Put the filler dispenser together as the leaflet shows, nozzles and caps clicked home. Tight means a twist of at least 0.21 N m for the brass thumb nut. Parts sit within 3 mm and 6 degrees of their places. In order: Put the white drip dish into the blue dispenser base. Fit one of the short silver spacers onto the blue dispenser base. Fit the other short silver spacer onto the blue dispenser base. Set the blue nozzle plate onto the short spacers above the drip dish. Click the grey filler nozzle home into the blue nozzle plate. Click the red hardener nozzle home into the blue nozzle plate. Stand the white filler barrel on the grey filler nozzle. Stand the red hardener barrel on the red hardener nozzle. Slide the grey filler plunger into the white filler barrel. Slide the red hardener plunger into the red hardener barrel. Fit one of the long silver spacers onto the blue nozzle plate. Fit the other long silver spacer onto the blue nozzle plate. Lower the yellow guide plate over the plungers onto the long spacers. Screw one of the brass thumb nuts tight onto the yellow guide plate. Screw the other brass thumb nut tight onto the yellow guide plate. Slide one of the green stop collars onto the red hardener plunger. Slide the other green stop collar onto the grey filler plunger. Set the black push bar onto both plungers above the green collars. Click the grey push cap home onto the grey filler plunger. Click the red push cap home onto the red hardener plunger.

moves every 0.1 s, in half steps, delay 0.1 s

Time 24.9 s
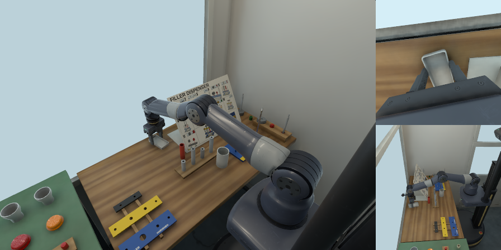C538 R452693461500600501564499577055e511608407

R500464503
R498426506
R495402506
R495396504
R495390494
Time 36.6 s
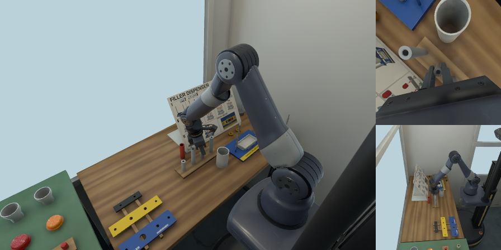C538 R514684428525597505517500401018e534559390

R502446501
R506422502
R512406504500500500506
R523400509
R537404514
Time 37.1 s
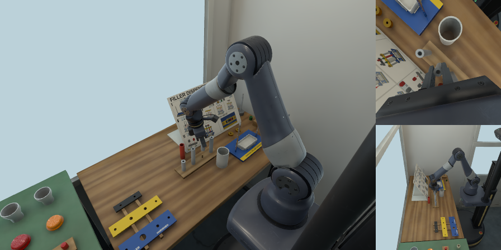C538 R515668429525597505517501401018e541551384

R551412522
R561422528
R572434533
R580448539
R588460542
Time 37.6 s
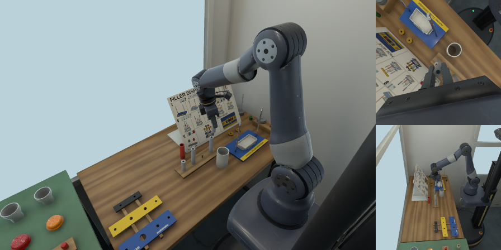C538 R529645435525597505517500401018e556543376

R591470542
R594476541
R592478543
R594478544
R592478543
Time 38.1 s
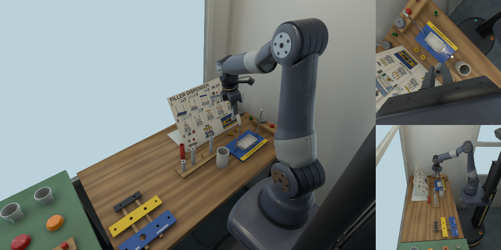C538 R556636448525597504517500401018e567541376

R594480544
R594482544
R594486544503500500500
R588492542
R570502534
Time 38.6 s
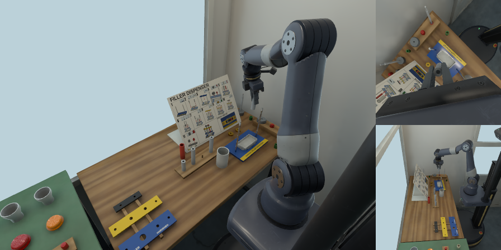C538 R579632459525597505517501401018e573542380

R551512522
R526510512
hold
hold
hold
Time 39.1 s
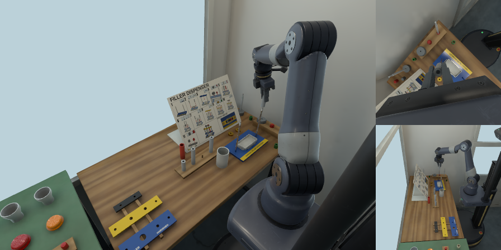C538 R591634465525597505517501401018e577544385

hold
hold
R498500496
hold
hold
hold
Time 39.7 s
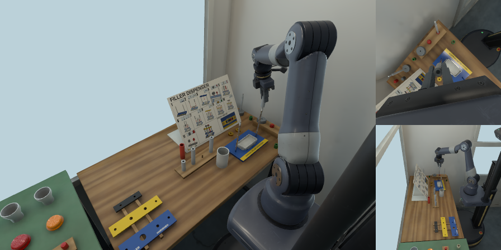C538 R590634465525597506517501401018e576544385

R501510498498500499508
R502522497
R502534497
R500540497500500497500
R500548500503500490500
R501552498504500481500
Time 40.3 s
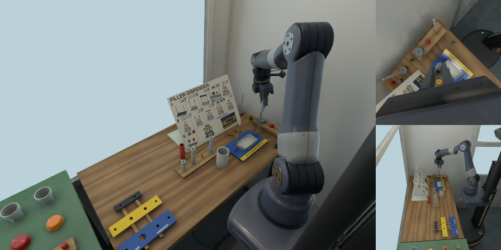C538 R591642465528596505517500401018e576546389

R501548498505500474500
R504546498504500468500
R504542498505500466500
R504542498505500466500
R504544498505500466500
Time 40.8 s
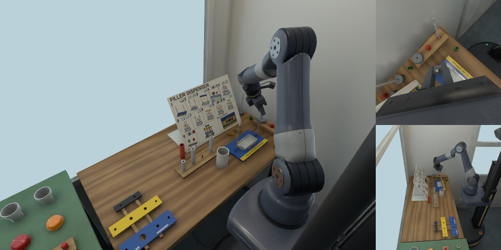C538 R591654465549586509517500401018e571550396

R503546500505500469500
R501560498503500482500
R501574498
R501578498500500500500
R501572498
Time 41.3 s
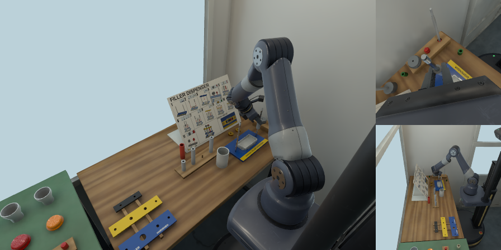C538 R591672465566574512516501401018e563563410

R500552497
R500532497
R501514498
R501504498500500500500
hold
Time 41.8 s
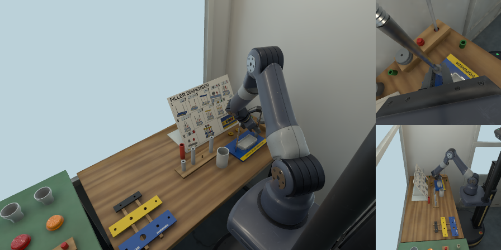C538 R591682465566574512517501401018e562568415

hold
R500500497500500500516
hold
hold
hold
hold
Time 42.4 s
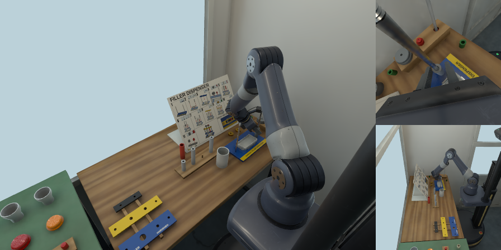C538 R591683465566574512517501401034e562568415

hold
R490486497
R469462495
R462434492500498500508
R468412494
R474400491500498500500
